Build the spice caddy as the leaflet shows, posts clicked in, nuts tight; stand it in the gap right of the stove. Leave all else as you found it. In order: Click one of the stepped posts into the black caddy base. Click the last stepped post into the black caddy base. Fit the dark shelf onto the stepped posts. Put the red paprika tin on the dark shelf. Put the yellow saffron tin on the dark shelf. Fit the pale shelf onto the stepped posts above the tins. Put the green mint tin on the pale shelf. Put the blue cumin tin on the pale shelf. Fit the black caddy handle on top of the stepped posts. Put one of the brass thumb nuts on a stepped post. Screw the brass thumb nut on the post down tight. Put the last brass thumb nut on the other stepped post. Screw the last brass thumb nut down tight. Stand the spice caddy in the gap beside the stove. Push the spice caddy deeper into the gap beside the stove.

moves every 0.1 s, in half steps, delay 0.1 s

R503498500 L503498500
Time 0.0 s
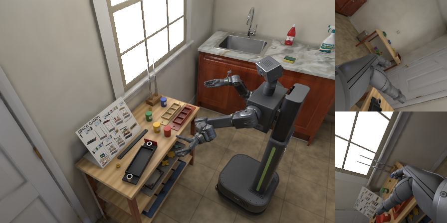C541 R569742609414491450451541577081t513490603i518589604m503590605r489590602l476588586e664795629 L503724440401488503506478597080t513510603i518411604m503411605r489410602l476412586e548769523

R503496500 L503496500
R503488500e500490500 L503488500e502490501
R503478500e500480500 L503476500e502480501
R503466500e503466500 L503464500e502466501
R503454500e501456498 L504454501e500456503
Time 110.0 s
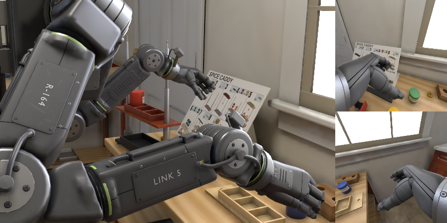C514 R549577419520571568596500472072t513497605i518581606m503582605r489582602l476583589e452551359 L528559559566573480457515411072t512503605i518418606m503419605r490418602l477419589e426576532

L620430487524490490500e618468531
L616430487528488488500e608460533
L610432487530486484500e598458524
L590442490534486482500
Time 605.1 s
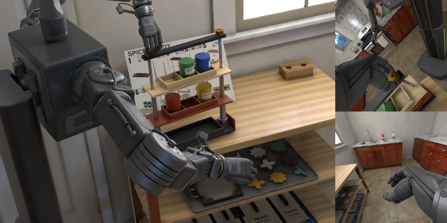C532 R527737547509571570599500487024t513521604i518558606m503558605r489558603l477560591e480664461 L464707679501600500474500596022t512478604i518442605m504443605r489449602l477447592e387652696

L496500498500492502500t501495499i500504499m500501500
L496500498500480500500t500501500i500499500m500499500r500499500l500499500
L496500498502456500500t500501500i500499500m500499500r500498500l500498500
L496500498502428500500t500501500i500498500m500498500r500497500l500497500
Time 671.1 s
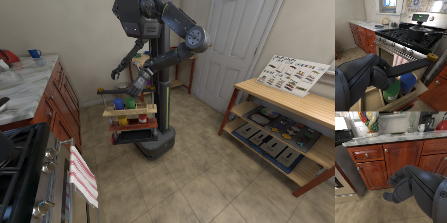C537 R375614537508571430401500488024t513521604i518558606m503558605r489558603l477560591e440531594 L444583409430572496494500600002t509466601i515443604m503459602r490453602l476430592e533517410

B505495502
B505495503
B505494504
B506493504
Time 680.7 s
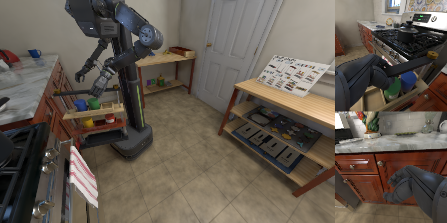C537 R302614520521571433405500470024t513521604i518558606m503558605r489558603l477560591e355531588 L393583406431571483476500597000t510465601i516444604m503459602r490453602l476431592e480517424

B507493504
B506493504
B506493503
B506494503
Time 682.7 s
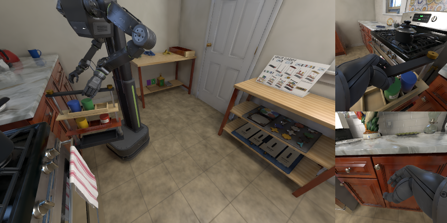C537 R290614516523571434406500467024t513521604i518558606m503558605r489558603l477560591e342531585 L385583405432571481473500596000t510465601i516444604m503459602r490453602l476431592e472517426

B502497502
B503497502
B503497501
B503497501
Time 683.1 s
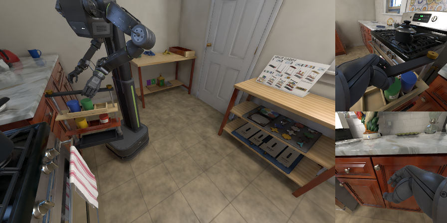C537 R289614515523571434406500467024t513521604i518558606m503558605r489558603l477560591e340531585 L384583404432571481472499596000t510465601i516444604m503459602r490453602l476431592e471517426

B503497502
B504496502
B504496502
B504496502
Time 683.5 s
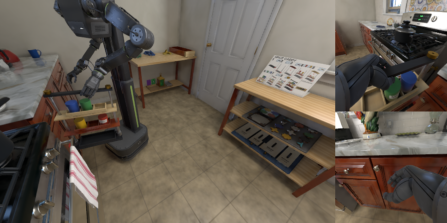C537 R286614514524571434406500466024t513521604i518558606m503558605r489558603l477560591e337531584 L382583404432571481472499596000t510465601i516444604m503459602r490453602l476431592e468517426

B503496502
B503496502
B504497502
B504497502
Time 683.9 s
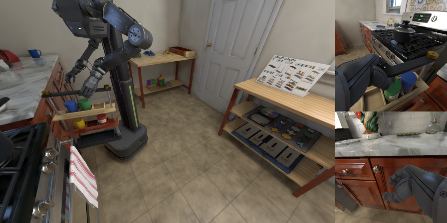C537 R284614513524571434406500466024t513521604i518558606m503558605r489558603l477560591e335531584 L380583404432571480471499596000t510465601i516444604m503459602r490453602l476431592e467517426

B504496502
B503496502
B503496502
B503497502
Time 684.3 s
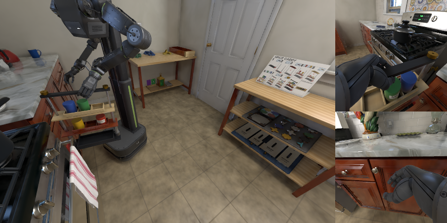C537 R282614512524571434406500465024t513521604i518558606m503558605r489558603l477560591e332531583 L379583403432571480471499596000t510465601i516444604m503459602r490453602l476431592e465517426

B503497502
B503497502
B503497501
B503498501
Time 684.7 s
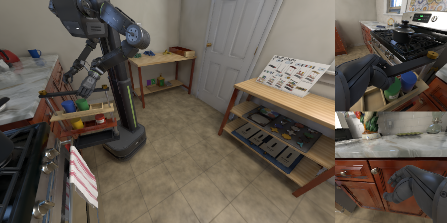C537 R280614512525571434406500465024t513521604i518558606m503558605r489558603l477560591e330531582 L377583403432571479470499595000t510465601i516444604m503459602r490453602l476431592e464517427

B502498501
B502498501
hold
B501499501
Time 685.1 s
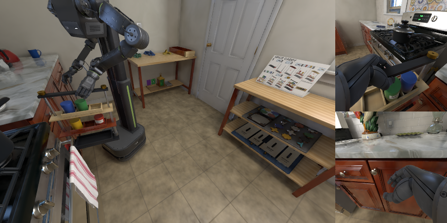C537 R279614511525571434407500464024t513521604i518558606m503558605r489558603l477560591e328531582 L376583403433571479470499595000t510465601i516444604m503459602r490453602l476431592e463517427

hold
hold
hold
hold
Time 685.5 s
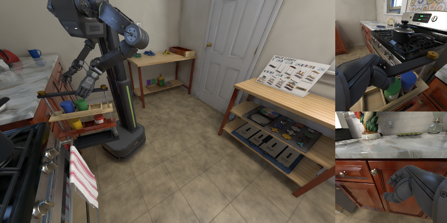C537 R278614511525571434407500464024t513521604i518558606m503558605r489558603l477560591e328531582 L376583403433571479470500595000t510465601i516444604m503459602r490453602l476431592e463517427

hold
hold
hold
R499506504 L501494504
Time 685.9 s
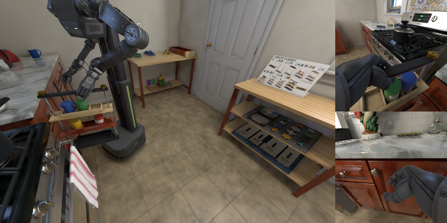C537 R278614511525571434407500464024t513521604i518558606m503558605r489558603l477560591e328531582 L376583403433571479470499595000t510465601i516444604m503459602r490453602l476431592e463517427

R499514504e500514500 L501502504e503506496
R499526504e500526500 L503514504e503518496
R499536504e500538502 L503524504e504530497
R499546504e500548502 L501534504e504540499
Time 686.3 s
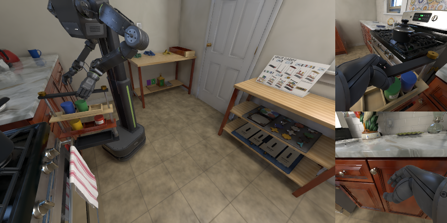C537 R278616511525571434407500464024t513521604i518558606m503558605r489558603l477560591e328533582 L376585403433571479470499595000t510465601i516444604m503459602r490453602l476431592e463518427

R499558504e500556498 L501546504e502548498
R499568504e501564492 L501556506e500556502
R500564502e501562494 L501552504e502552500
R500562502e501560496 L501550504e502552500
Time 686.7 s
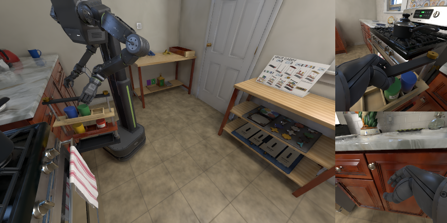C537 R278625511525571434407500464024t513521604i518558606m503558605r489558603l477560591e328542581 L376594403433571479470499595000t510465601i516444604m503459602r490453602l476431592e463527427

R498556502e500556498 L501544504e502550498
R497552504e500554502 L501542504e502548498
R499556504e500556500 L501544504e502550498
R499554504e500554502 L501542504e504548499
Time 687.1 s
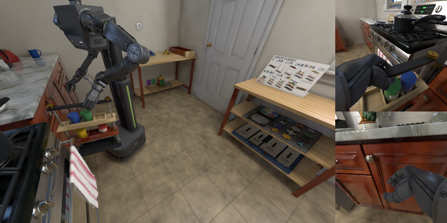C537 R278635511525571434407500464024t513521604i518558606m503558605r489558603l477560591e328552581 L376604403433571479470499595000t510465601i516444604m503459602r490453602l476431592e462537427

R500556502e500556500 L501544504e504548499
R500554502e500554502 L501540504e504546499
R499556504e500556500 L501542504e502548498
R499556504e500556500 L501544504e502548498
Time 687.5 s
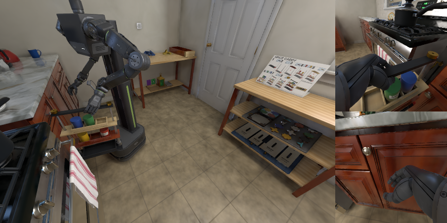C537 R278644511525571434407500464024t513521604i518558606m503558605r489558603l477560591e328561581 L376613403433571479470499595000t510465601i516444604m503459602r490453602l476431592e462546427

R499554504e500554500 L501544504e502548498
R500554502e500554500 L501544504e502548498
R500552502e500552502 L501540504e504546499
R500556502e500556500 L501544504e502548498
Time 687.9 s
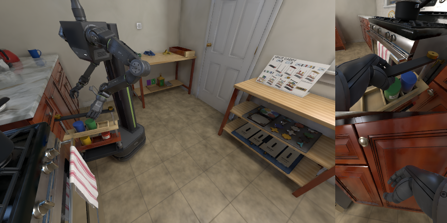C537 R278653511525571434407500464024t513521604i518558606m503558605r489558603l477560591e328570581 L376623403433571479470499595000t510465601i516444604m503459602r490453602l476431592e462555427

R499556504e500556500 L501542504e504548499
R497558504e500558498 L501544504e502550498
R497554504e500554502 L501542504e504546499
R500554502e500554500 L501544504e502548498
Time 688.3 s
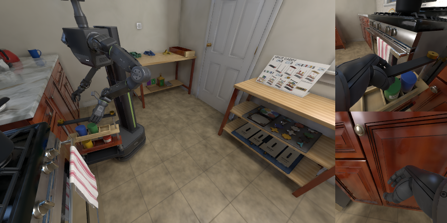C537 R278662511525571434407500464024t513521604i518558606m503558605r489558603l477560591e328579581 L376632403433571479470499595000t510465601i516444604m503459602r490453602l476431592e462565427

R500552502e500552502 L501540504e504546499
R500554502e500554500 L501542504e504546499
R500552502e500552502 L502540502e504546499
R499548504e499548506 L502536502e504542497
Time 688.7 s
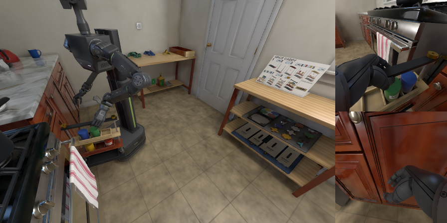C537 R278671511525571434407500464024t513521604i518558606m503558605r489558603l477560591e328588581 L376641403433571479470499595000t510465601i516444604m503459602r490453602l476431592e462574427

R499538504e497540508 L502526502e505534495
R499526504e497528506 L501514504e502530498
Le500516500
R500506502
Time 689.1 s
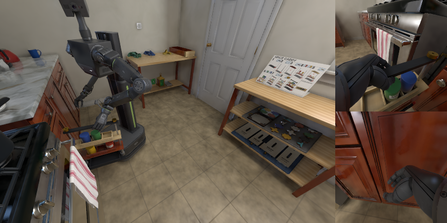C537 R278678511525571434407500464024t513521604i518558606m503558605r489558603l477560591e328595582 L376648403433571479470500595000t510465601i516444604m503459602r490453602l476431592e463581427

hold
hold
hold
hold
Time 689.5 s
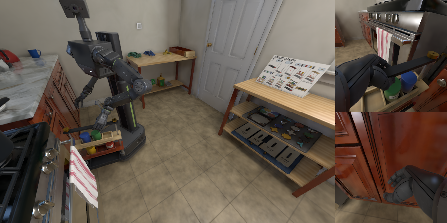C537 R279679511525571434407500464024t513521604i518558606m503558605r489558603l477560591e328596582 L376648403433571479470500595000t510465601i516444604m503459602r490453602l476431592e463582427

R500504502
R500508502e500508498 L502496502e501498494
R500518502e500518500 L502506502e501508494
R497530504e500530500 L502518502e503520496
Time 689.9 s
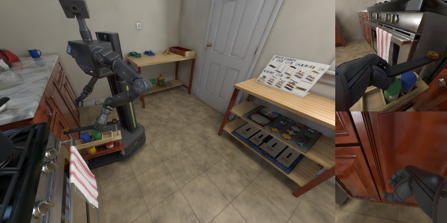C537 R279680511525571434407500464024t513521604i518558606m503558605r489558603l477560591e328597582 L376649403433571479470499595000t510465601i516444604m503459602r490453602l476431592e463583427

R497540504e500540500 L501528504e502534498
R499550504e500550498 L501538504e502542500
R500560502e501558494 L501550504e502550502
R500562502e501560494 L502550502e502550502
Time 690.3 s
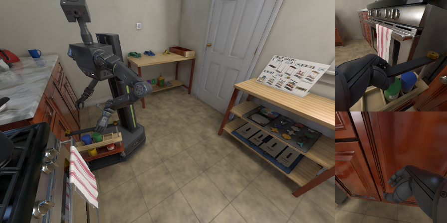C537 R278685511525571434407500464024t513521604i518558606m503558605r489558603l477560591e328602582 L376655403433571479470499595000t510465601i516444604m503459602r490453602l476431592e463588427

R500562502e501560494 L502550502e502550500
R500558502e500556498 L502544502e502548498
R500556502e500554500 L501544504e502548498
R500552502e500552502 L501540504e504546499
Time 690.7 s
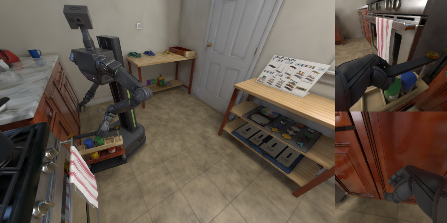C537 R278695511525571434407500464024t513521604i518558606m503558605r489558603l477560591e328612581 L376665403433571479470499595000t510465601i516444604m503459602r490453602l476431592e462597427

R500552502e500552502 L501540504e504546499
R500554502e500554500 L502542502e504546499
R500554502e500554500 L502542502e504546499
R500552502e500552500 L502540502e504546499
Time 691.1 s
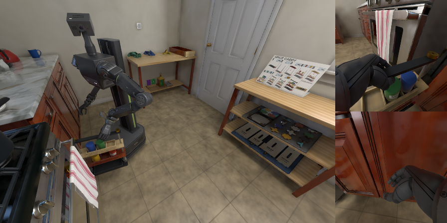C537 R278704511525571434407500464024t513521604i518558606m503558605r489558603l477560591e328621581 L376674403433571479470499595000t510465601i516444604m503459602r490453602l476431592e462607427

R500554502e500554500 L501542504e504546499
R500552502e500554500 L501540504e504546499
R500554502e500556500 L502542502e502546498
R500552502e500554502 L502540502e504546497
